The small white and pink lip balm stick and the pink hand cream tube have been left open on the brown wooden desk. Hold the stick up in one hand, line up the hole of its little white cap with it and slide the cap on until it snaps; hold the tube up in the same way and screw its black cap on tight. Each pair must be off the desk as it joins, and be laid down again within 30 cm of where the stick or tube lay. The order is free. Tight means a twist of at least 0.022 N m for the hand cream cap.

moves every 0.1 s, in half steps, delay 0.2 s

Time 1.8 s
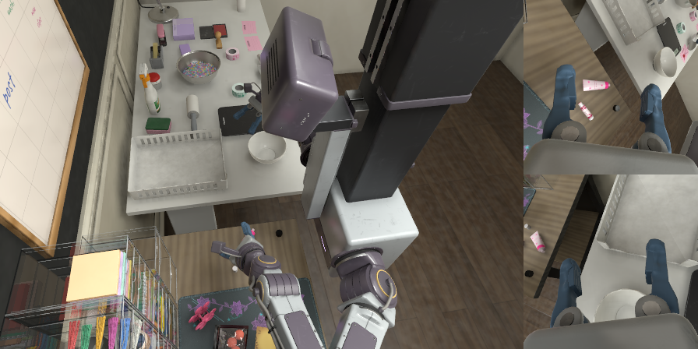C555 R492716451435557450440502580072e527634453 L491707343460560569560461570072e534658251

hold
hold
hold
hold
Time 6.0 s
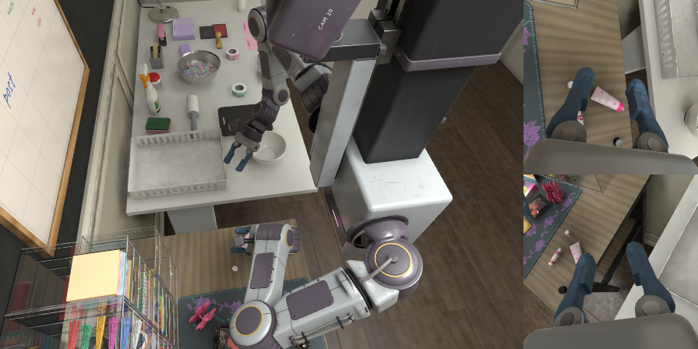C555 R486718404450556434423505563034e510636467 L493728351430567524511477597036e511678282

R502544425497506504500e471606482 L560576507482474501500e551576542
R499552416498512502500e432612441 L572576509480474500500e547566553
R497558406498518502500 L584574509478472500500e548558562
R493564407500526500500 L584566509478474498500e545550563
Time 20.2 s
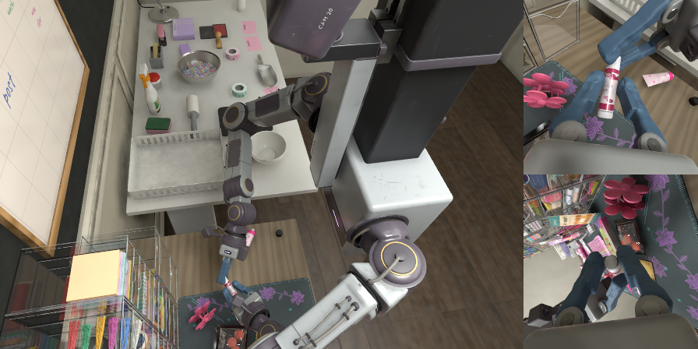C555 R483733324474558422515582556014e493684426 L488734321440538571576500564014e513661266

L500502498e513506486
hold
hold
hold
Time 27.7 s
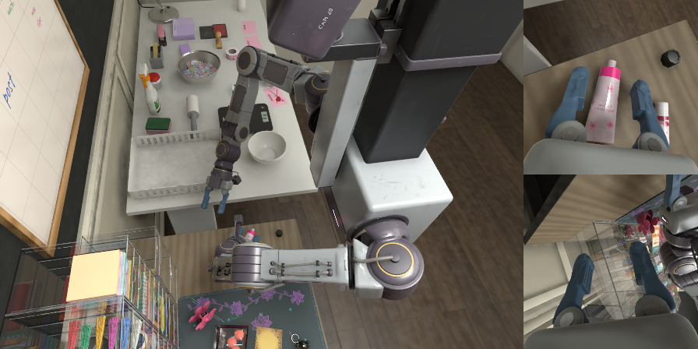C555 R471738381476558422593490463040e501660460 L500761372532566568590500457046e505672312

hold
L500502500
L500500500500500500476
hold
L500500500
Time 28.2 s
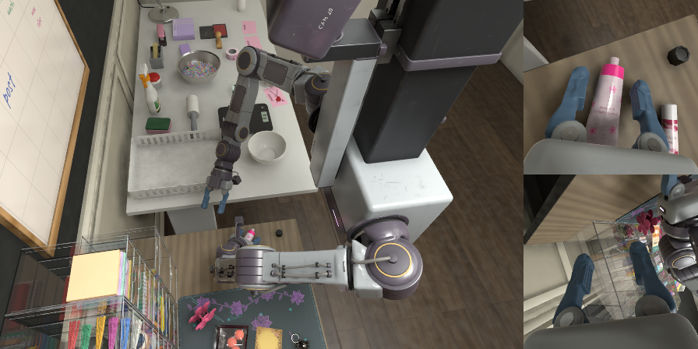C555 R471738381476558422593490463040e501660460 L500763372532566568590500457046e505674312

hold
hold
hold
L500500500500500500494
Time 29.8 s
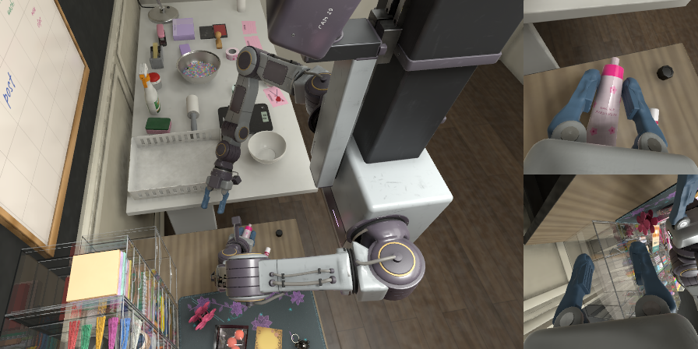C555 R471738381476558422593490463040e501660460 L498750370518557580597503476023e501665302

R521506498510494500500 L467444468527458497500
R544512494522488500500 L466448465527458497500
R562516493531482500500 L467452468525460496500
R577518490539478499500 L474462473519468497500
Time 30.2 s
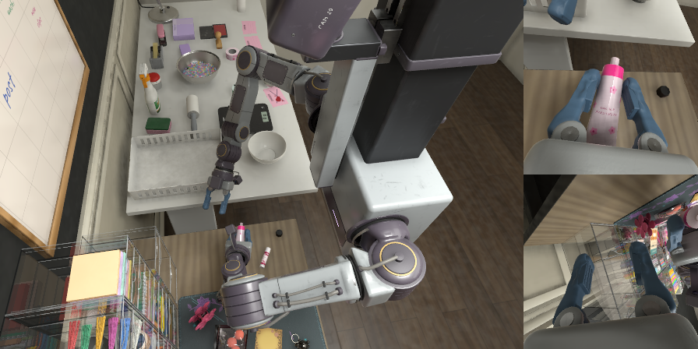C555 R474739381478562425594492466040e501659460 L492740365498544590600503501023e502663290

R583522491541476499500e477488480 L481474480513478498500
R587522492543476500500e469492468 L490486490508488499500
R587522492545474500500e459492456
R587520492545474500500e452496440
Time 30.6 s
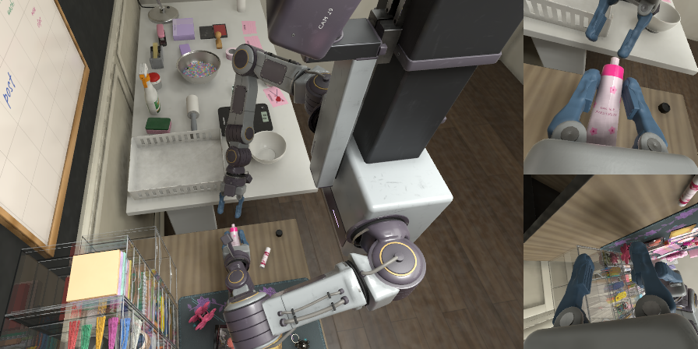C555 R487742379487578438597498477040e497657457 L488735361484536592599500517023e504663283

R587518492545474500500
R585518493543476500500 L500500500
R585520493545476498500
R585522493545476498500
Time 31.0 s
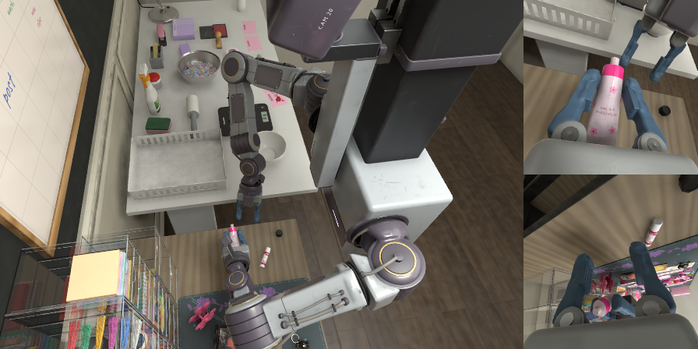C555 R502746378495591459600502492040e489656445 L488735361483535592598500517023e504664283

R583524491545476500500
R579528492543476500500
R572532493540476501500e502542334
R558530494535480500500
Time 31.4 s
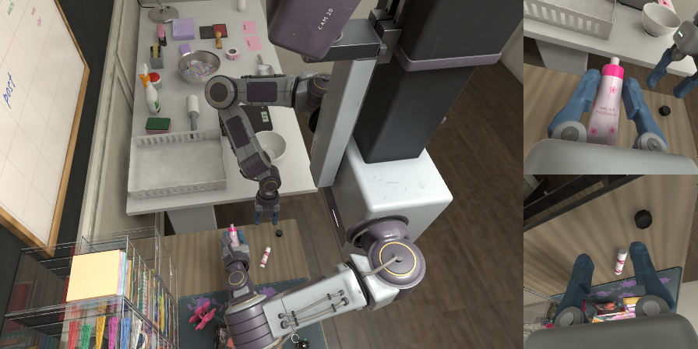C555 R516750377499599483600502507040e481659418 L488735361484535592598500517023e504664283

R543524496526486501500
R525514496
hold
hold
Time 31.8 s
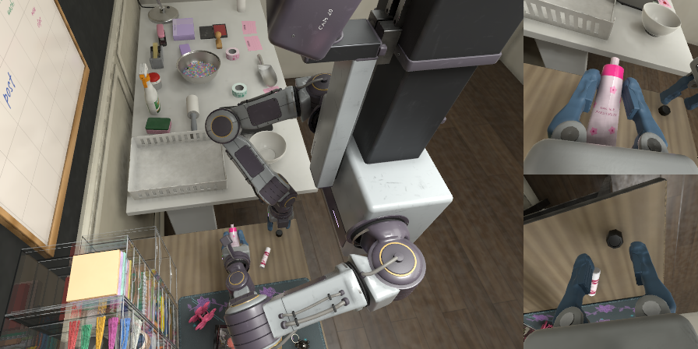C555 R525754376500600499599501517040e484665399 L488735361484535592598500517023e504664283

hold
hold
R498510500
R498520498
R498536498
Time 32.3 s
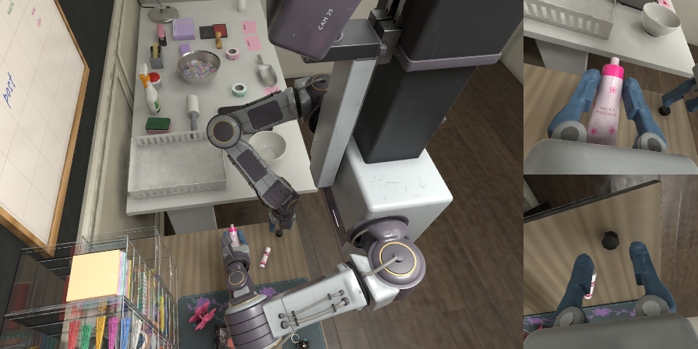C555 R525755376500600500598500517040e484665398 L488735361484535592598500517023e504664283

R499544496500500498500
R498544498
R498536500
hold
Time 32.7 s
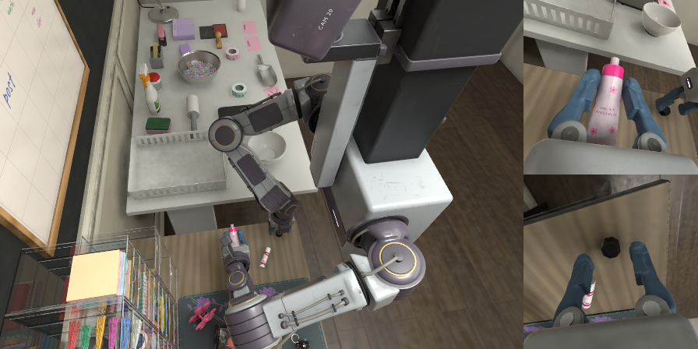C555 R525761376500600500598500517040e486670399 L488735361484535592598500517023e504664283

R500510500
hold
R500502500500500500478
hold
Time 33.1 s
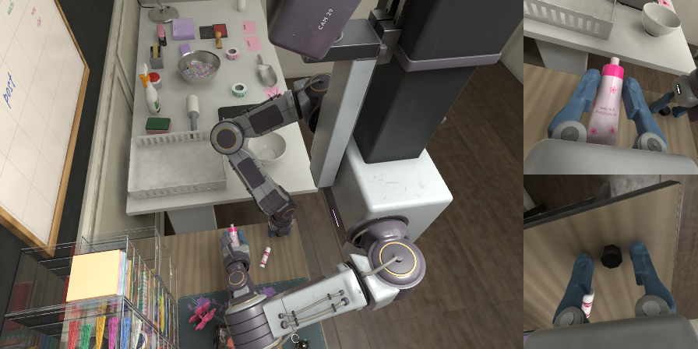C555 R525764376500600500598499517040e486671399 L488735361484535592598500517023e504664283

hold
hold
hold
R500500500500502500492
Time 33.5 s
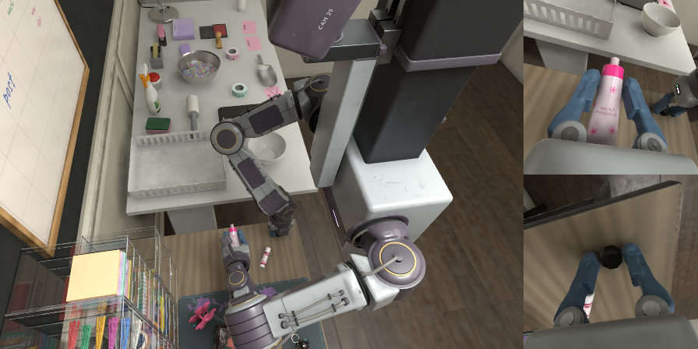C555 R525764376501600500598499517023e486671399 L488735361484535592598500517023e504664283

hold
hold
R500500500500500500504
hold
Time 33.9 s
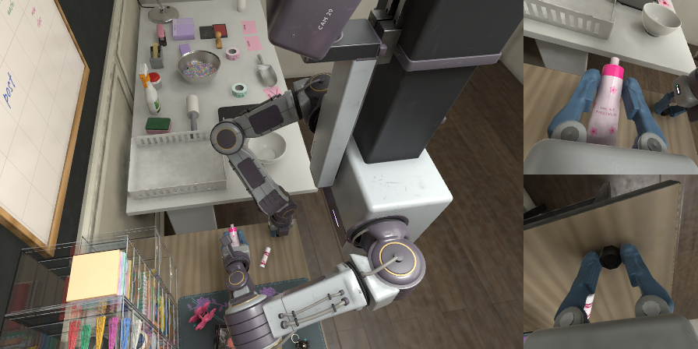C555 R525764376501600500599499517022e486671399 L488735361484535592598500517023e504664283

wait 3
R498494500
R496484499496500499500
R486470501488500498500
R475458504478500496500
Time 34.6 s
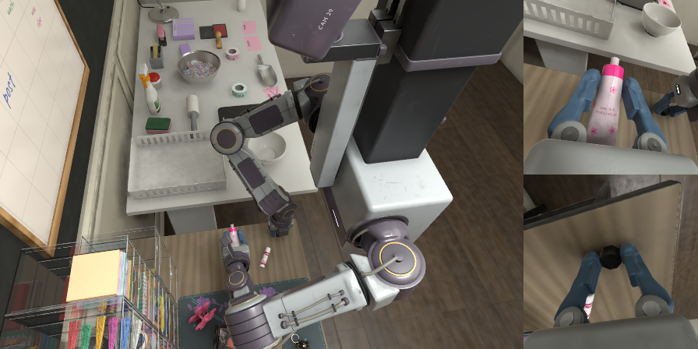C555 R525764376501600500599499517022e486671399 L488735361484535592598500517023e504664283

R460450505469500494500e475448613
R450448505459500492500
R442448504453500491500
R436450504449500493500
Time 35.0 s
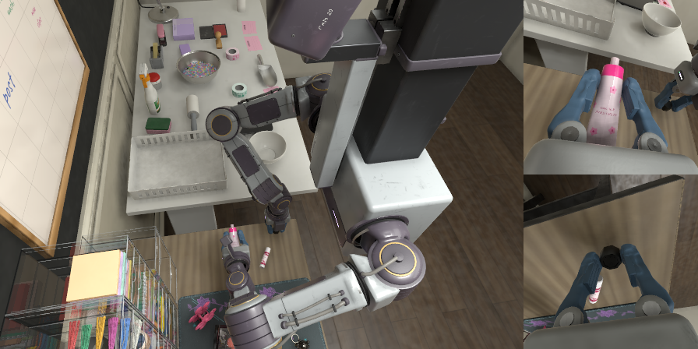C555 R520757376503599488599499517022e482663415 L488735361483535592598500517023e504664283

R435450502449500493500
R432450504449500493500
R432452506449500493500
R432452506449500493500e556486596
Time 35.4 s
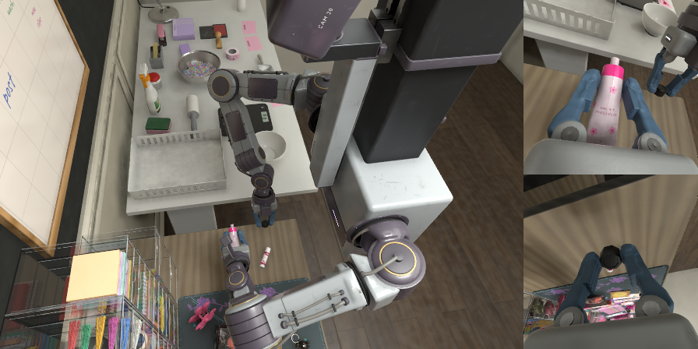C555 R510748377508592461599499517022e486655440 L488735361484535592598500517023e504664283

R431452508449500493500
R433452508449500493500
R433452508449500493500
R436452504449500491500
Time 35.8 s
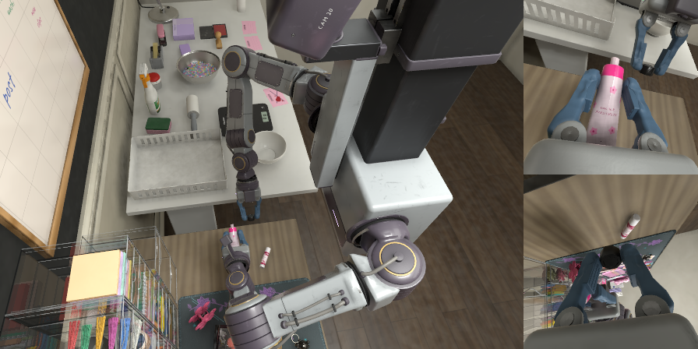C555 R498740378512576436599499517022e495652454 L488735361484535592598500517023e504664283

R446458494451500491500
R461466481453500491500
R481476468459500492500
R496486465467500494500
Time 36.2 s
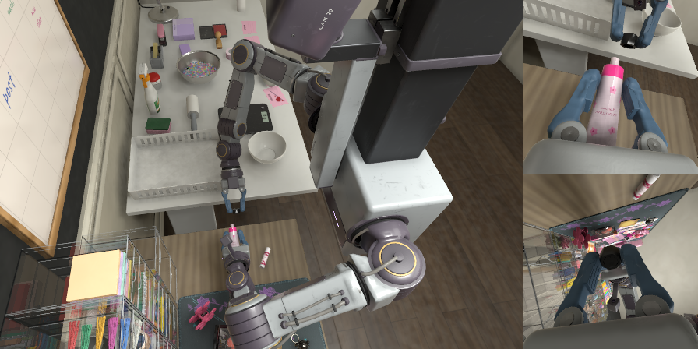C555 R488732378515554417598499517022e498655458 L488735361484535592598500517023e504664283

R501494474478500496500
R501498486
hold
hold
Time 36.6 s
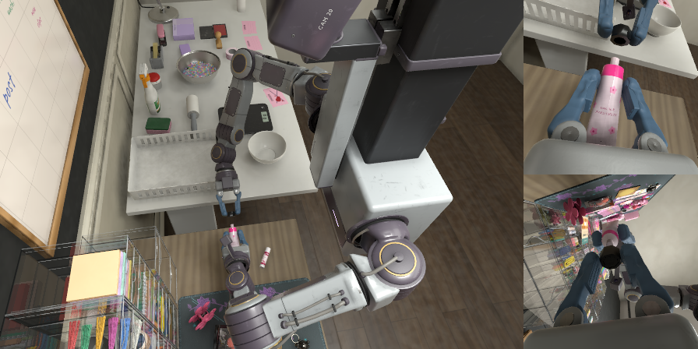C555 R487730373517537409598500518022e497660456 L488735361484535592598500517023e504664283

hold
R501502494
R502504488
R502508480
R502510476
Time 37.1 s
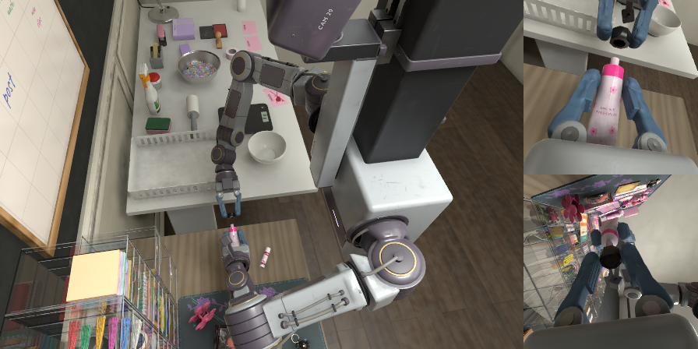C555 R487730372517536408598500518022e497660455 L488735361484535592598500517023e504664283

R502510478
R503506482
R502504488
R501504492
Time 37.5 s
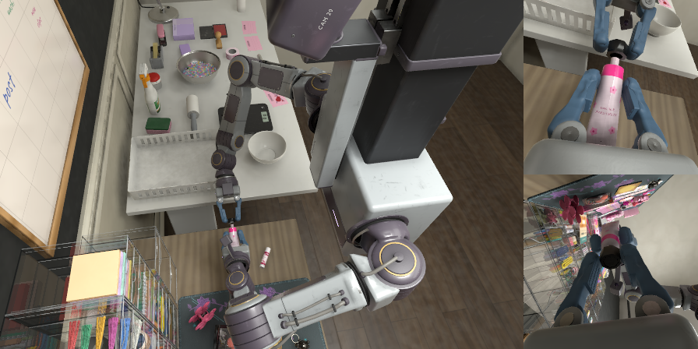C555 R487731368517536408598499518022e495662453 L488735361484535592598500517023e504664283

R501502494
hold
hold
R500500500
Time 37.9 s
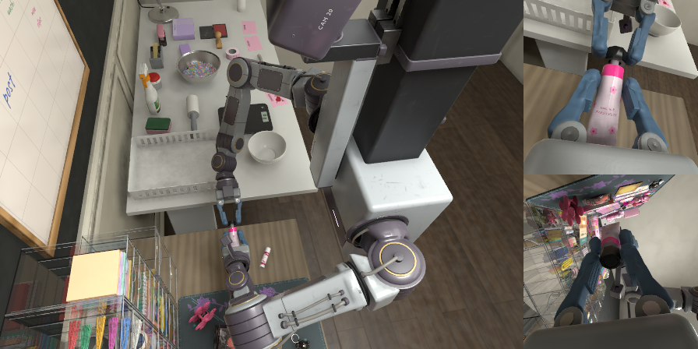C555 R487732367517536408598499518022e495663452 L488735361484535592598500517023e504664283

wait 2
R501502496
R501504492501502496500
R501504492505510474500
R501502494509520449500
R501500496515534417500
R500500498519542396500e514512513
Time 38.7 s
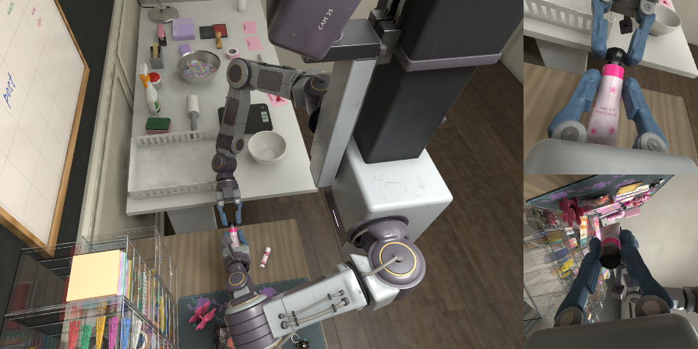C555 R488732366517536408599492515022e495663451 L488735360484535592598500517023e504664283

R500500498522546382500
R500502498523548378500
R500502498523550376500
R500502498523550376500
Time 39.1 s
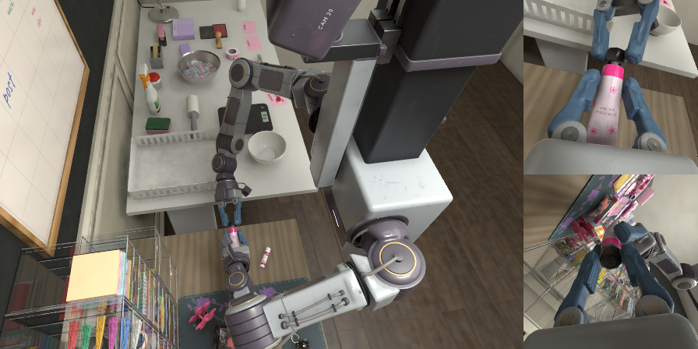C555 R487732366517537408577438489022e497665453 L488735360484535592598500517023e504664283

R500500498523550376500e515516509
R500500498523550376500
R500500498523550376500
R500502498523548376500
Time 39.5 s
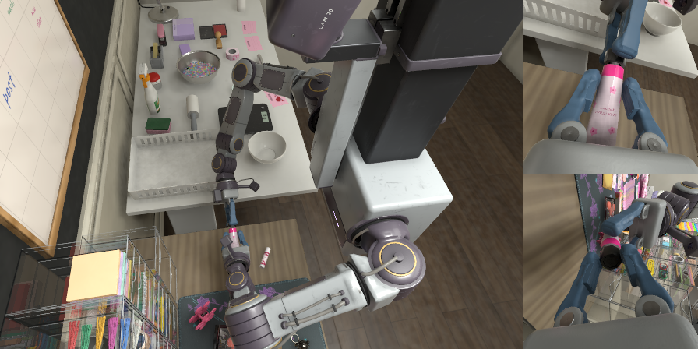C555 R487732366517537408511407465022e499667455 L488735360483535592598500518023e505664283

R500502498521548376500
R500502498521550376500
R502500498523550376500
R502500498523548376500e513514506
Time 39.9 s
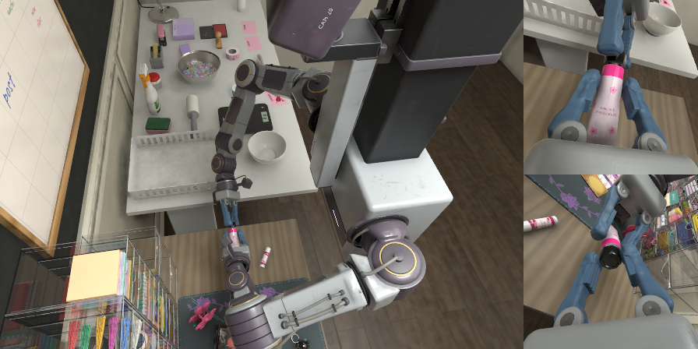C555 R487732366517536408438432461022e501669456 L488735360483535592598500518023e504664283

R500500498523548376500
R500500498523548376500 L500498502
R500500498523548376500
R500500498523548378500
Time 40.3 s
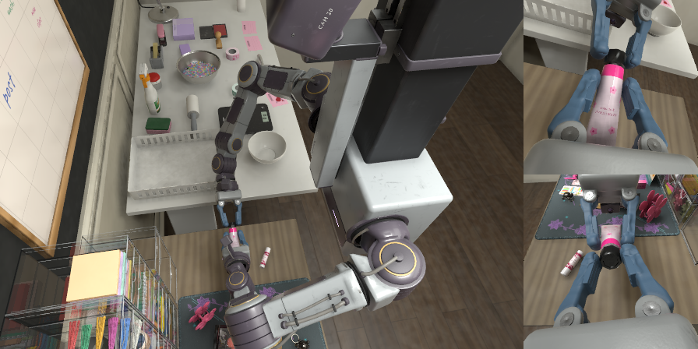C555 R487732366517536408402498481022e503671457 L488735361483535592598500518023e504664283

R500502498521548378500e514518503
R500502500521548378500
R500502500523548376500
R500500500523548378500
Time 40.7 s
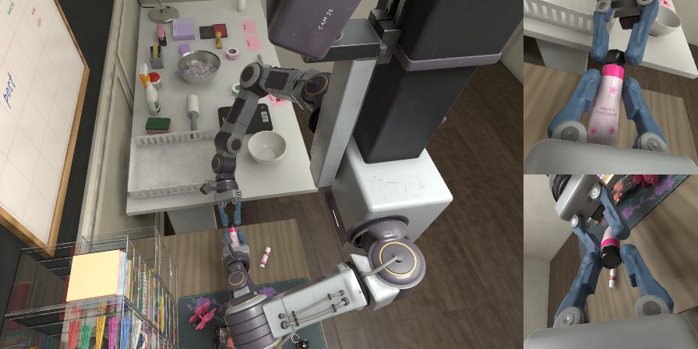C555 R487732366517536408424564511022e505674457 L488735361483535592598500518023e504663283

R500500498521544386500
R500500498519540398500
R500500498516534413500
R500500500513528429500
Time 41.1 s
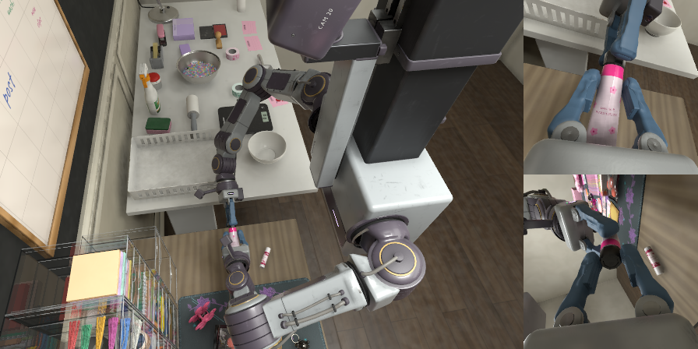C555 R487732366517536408489593534022e506675458 L488735361484535592598500517023e504663283

R500500500509518453500
hold
hold
hold
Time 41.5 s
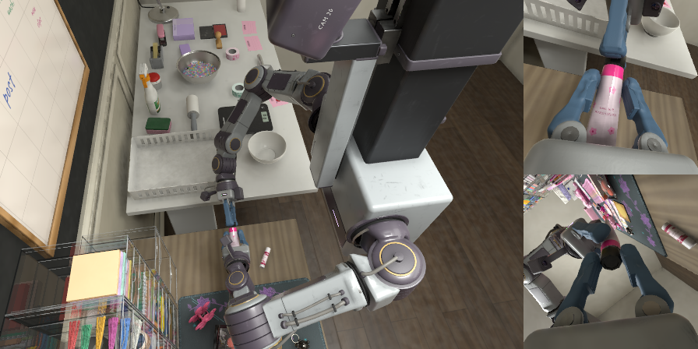C555 R487732366517536408529587540021e507676458 L488734361484535592599500517024e504663283

hold
R502500500500500500515
hold
hold
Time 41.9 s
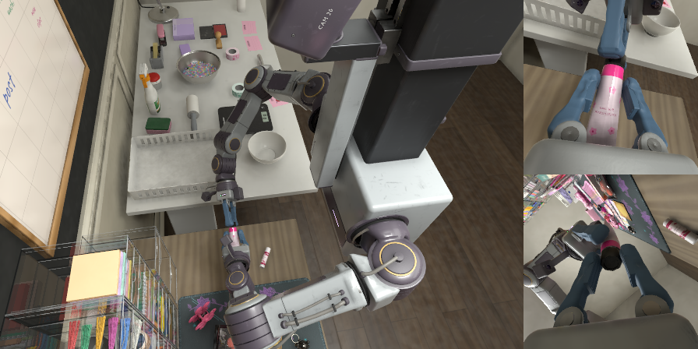C555 R487732366517536408531586540022e507676458 L488734361484535592599500517024e504663283

hold
R498500500
hold
R500498502
R499498506
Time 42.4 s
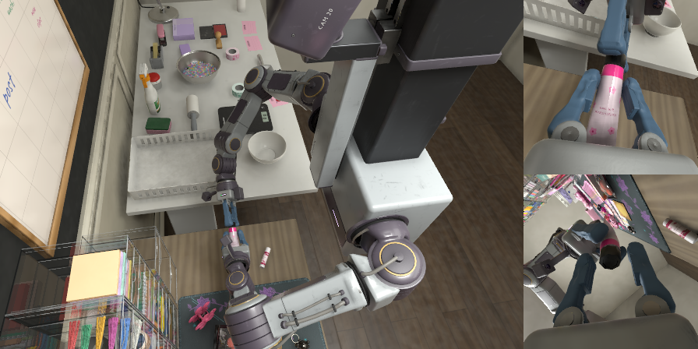C555 R488732366517536408531586540036e507676458 L488735361484535592598500517024e504664283

R496492520
R493486537504500501500
R490480555512502502500 L506510503496500499500
R487476569522502504500 L511526508488500498500
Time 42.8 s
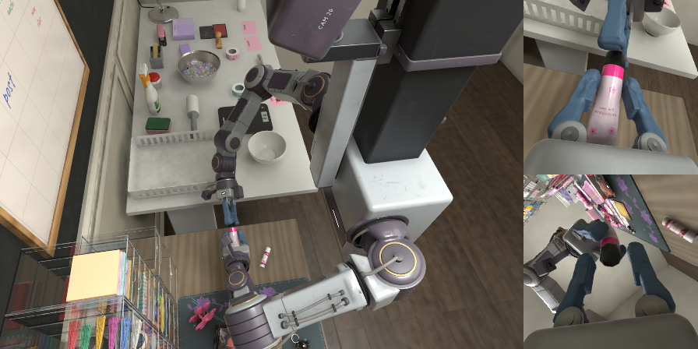C555 R487731368517537409531586540036e507674459 L488735361484535592598500517024e504664283

R489478573530500505500 L522552514476500496500
R489478569533500506500e520452532 L531576518465500493500
R492484553530500505500e514468521 L535596519459500492500
R494490533522500504500 L532604514457500492500
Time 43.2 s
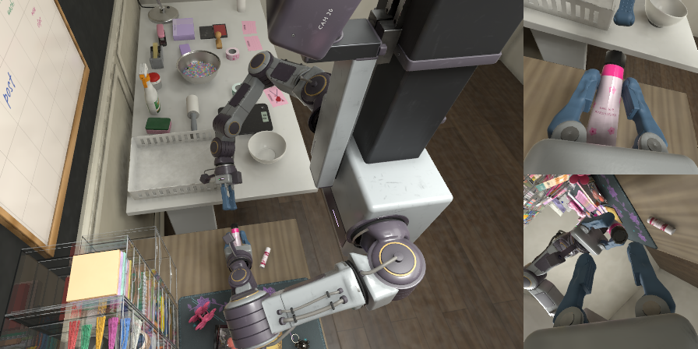C555 R485727380515550415529580552036e511666466 L491742363485545588598500517024e504665287

R497496516 L524596511463500493500
L515578505470500495500
L508554501
L504532501
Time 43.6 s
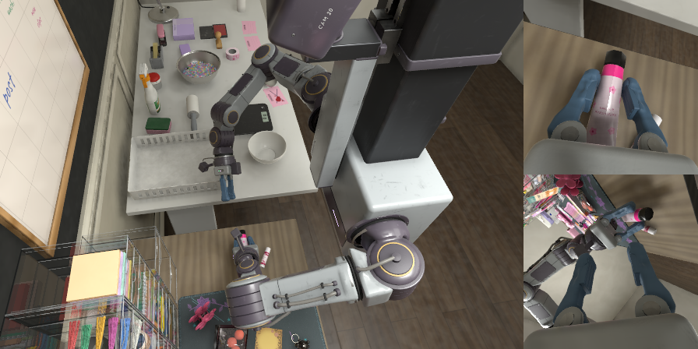C555 R484726385514558420528575559036e512663467 L496758365487564576599500517024e503670296

L500516500496500499522
hold
hold
hold
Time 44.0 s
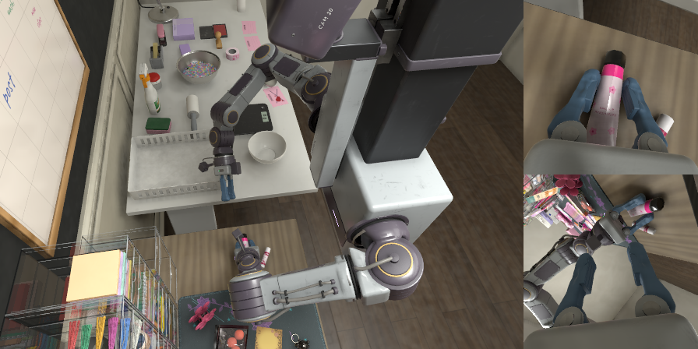C555 R484726384514558420528575560036e512663467 L496763365488567573599499517027e504672298

hold
hold
hold
hold
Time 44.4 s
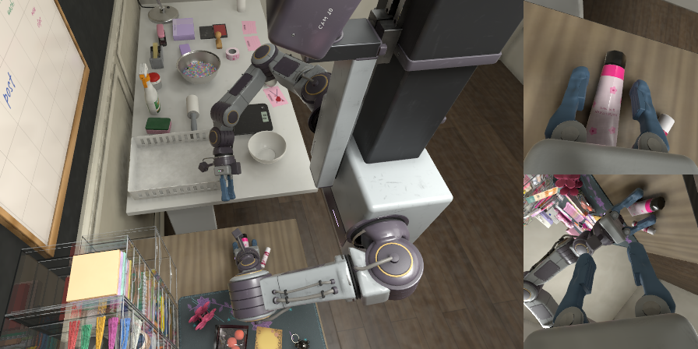C555 R484726384514558420528575560036e512663467 L496763365488567573599499517046e504672298

L501488496
L501474492
L503448484
L504426478
L506408469
L505400462e488400465
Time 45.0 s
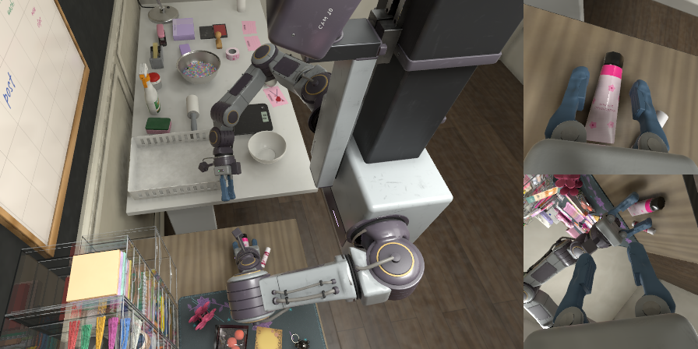C555 R484726385514558420528575560036e512663467 L497757363487567573598500517046e502665295

L508400459502500500500e494402466
L507408463e503408464
L505430470e507434473
L503454482e506452481
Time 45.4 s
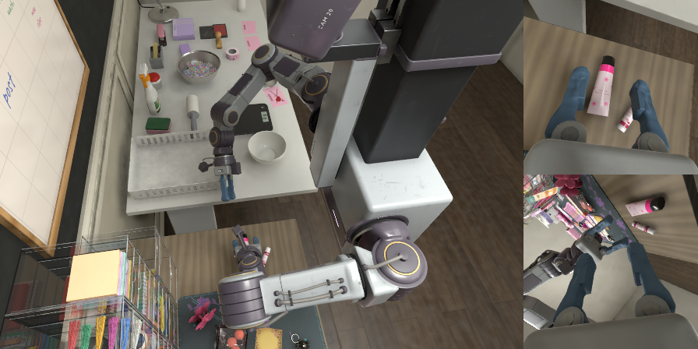C555 R484726384514558420528575560036e512663467 L498741357487567573598500518046e501648289

L502478490
hold
hold
R500500500
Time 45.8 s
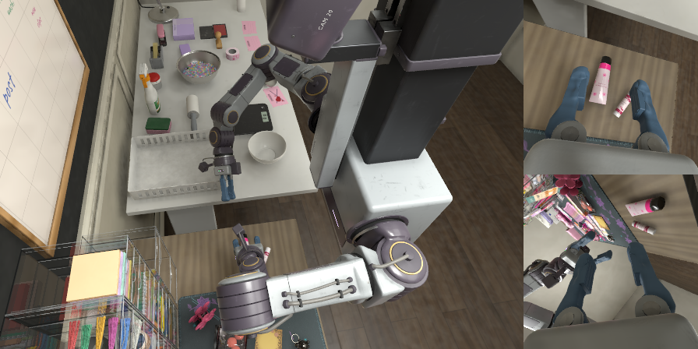C555 R484726384514558420528575560036e512663467 L498733354487567573598500518046e502642287

hold
hold
hold
hold
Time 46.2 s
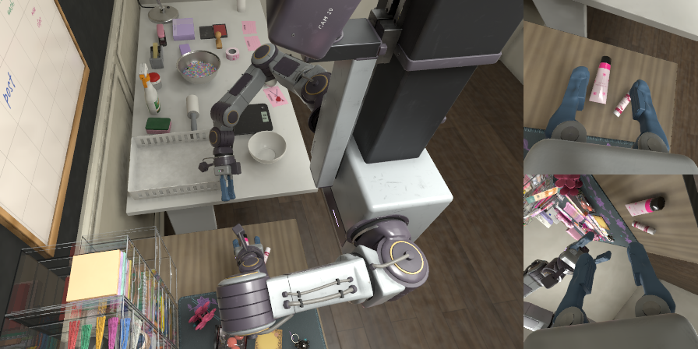C555 R484726384514558420528575560036e512663467 L498733354487567573598500517046e502642287

hold
hold
hold
hold
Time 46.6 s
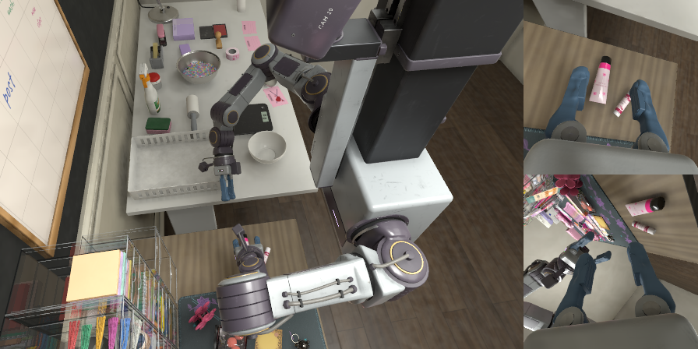C555 R484726384514558420528575560036e512663467 L498733354487567573598500517046e502642287

done
